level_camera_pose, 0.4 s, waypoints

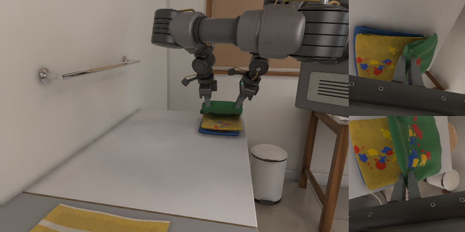R 276 267 1077, -22 87 43, 17 -40 90, 7. L 149 267 1100, 17 88 44, 17 -47 87, 7. Camera 384, 0 29 96, 100 -1 0
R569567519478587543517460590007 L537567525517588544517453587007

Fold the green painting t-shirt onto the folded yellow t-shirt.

R568572513478587543516460590004 L536571519517588544516453587004
